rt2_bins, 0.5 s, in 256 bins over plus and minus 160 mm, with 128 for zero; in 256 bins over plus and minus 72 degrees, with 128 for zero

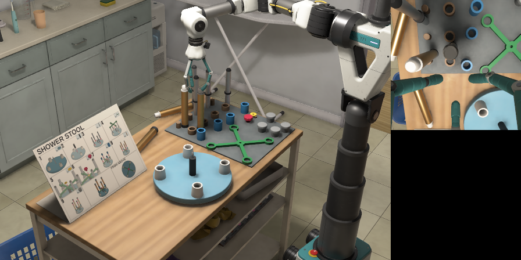R 270 -641 249, 2 1 -100, 34 94 2, 49, tips 0 -31 199, 27 15 199, -27 15 200. Base. Camera 1700 924 1383, -57 -62 -54, -74 67 0

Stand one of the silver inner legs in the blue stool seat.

0 62 59 137 128 129 128 184 128 128 128 128 128 128 128 128 128 128 128 128
